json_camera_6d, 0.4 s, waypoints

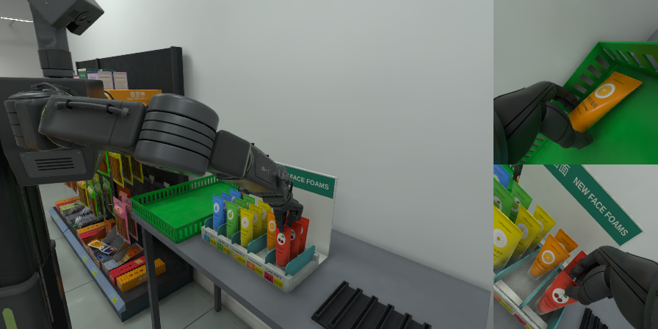R 101 171 743, 0 94 34, 59 -28 76, 3, tips 12 29 104, 20 45 105, 4 42 105, -9 36 47, -18 35 43. L -8 141 1317, 3 87 50, -73 36 -58, 44, tips 13 -11 105, 19 -68 106, 6 -67 105, -9 -34 55, -18 -33 50. Base. Camera 535, 1 -96 -28
{"right": {"position": [0.101, 0.171, 0.743], "rotation": [-0.805, -0.201, 0.558, 0.593, -0.279, 0.756], "gripper": 0.003, "thumb": [0.012, 0.029, 0.104], "index": [0.020, 0.045, 0.105], "middle": [0.004, 0.042, 0.105], "ring": [-0.009, 0.036, 0.047], "little": [-0.018, 0.035, 0.043]}, "left": {"position": [-0.008, 0.141, 1.317], "rotation": [0.684, 0.345, -0.643, -0.729, 0.362, -0.581], "gripper": 0.044, "thumb": [0.013, -0.011, 0.105], "index": [0.019, -0.068, 0.106], "middle": [0.006, -0.067, 0.105], "ring": [-0.009, -0.034, 0.055], "little": [-0.018, -0.033, 0.050]}, "base": [0.000, 0.000, 0.000]}

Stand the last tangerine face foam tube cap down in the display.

{"right": {"position": [0.100, 0.173, 0.742], "rotation": [-0.805, -0.201, 0.557, 0.593, -0.278, 0.756], "gripper": 0.004, "thumb": [0.012, 0.028, 0.104], "index": [0.020, 0.046, 0.105], "middle": [0.004, 0.043, 0.105], "ring": [-0.009, 0.036, 0.047], "little": [-0.018, 0.035, 0.043]}, "left": {"position": [-0.008, 0.142, 1.318], "rotation": [0.684, 0.345, -0.643, -0.729, 0.361, -0.582], "gripper": 0.033, "thumb": [0.013, -0.016, 0.105], "index": [0.019, -0.063, 0.106], "middle": [0.006, -0.061, 0.105], "ring": [-0.009, -0.034, 0.055], "little": [-0.018, -0.033, 0.050]}, "base": [0.000, 0.000, 0.000]}
